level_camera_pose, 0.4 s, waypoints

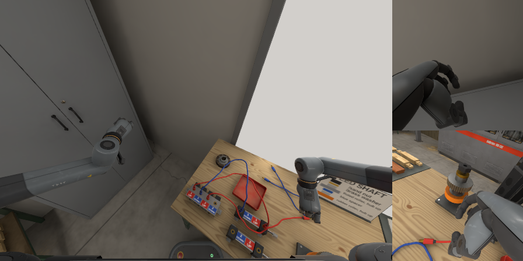R 510 674 157, 34 94 -8, -34 4 -94, 14, tips 17 25 108, 26 68 109, 6 44 75, -13 40 67. L -380 451 466, -69 39 61, -59 19 -78, 14, tips 18 -25 108, 26 -68 109, 6 -44 75, -13 -40 67. Base. Camera 811, 0 71 70, 100 0 0
R627669289534594492466504406014t500500500i500500500m500500500r500500500 L405613366431539561441519422014t500500500i500500500m500500500r500500500 B500500500

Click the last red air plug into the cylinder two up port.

R634690286536593493466506406014m500500501 Lr500500499
